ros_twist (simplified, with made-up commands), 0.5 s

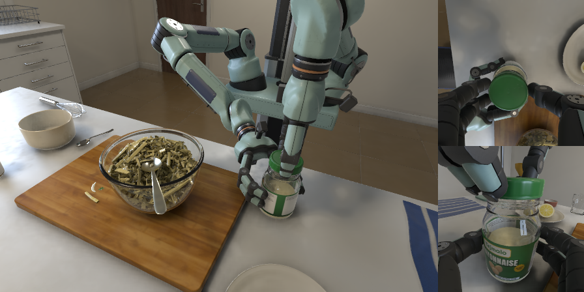R 748 144 52, 72 66 -21, 68 -73 -1, 73, tips 0 -49 176, 15 46 175, -15 47 178. L 749 147 147, -1 0 -100, 99 10 0, 61, tips 0 39 176, 15 -43 178, -15 -46 178. Camera 1202 176 459, -77 -32 -56, -41 91 5

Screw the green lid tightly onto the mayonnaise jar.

right_twist: {linear: {x: 0.000, y: 0.000, z: 0.000}, angular: {x: 0.00, y: 0.00, z: 0.00}}
right_gripper: {position: 0.058}
right_thumb: {thumb_x: 0.000, thumb_y: 0.000, thumb_z: 0.000}
right_index: {index_x: 0.000, index_y: 0.000, index_z: 0.000}
right_middle: {middle_x: 0.000, middle_y: 0.000, middle_z: 0.000}
left_twist: {linear: {x: 0.000, y: 0.001, z: -0.023}, angular: {x: 0.00, y: 0.00, z: 0.00}}
left_gripper: {position: 0.046}
left_thumb: {thumb_x: 0.000, thumb_y: 0.000, thumb_z: 0.000}
left_index: {index_x: 0.000, index_y: 0.000, index_z: 0.000}
left_middle: {middle_x: 0.000, middle_y: 0.000, middle_z: 0.000}
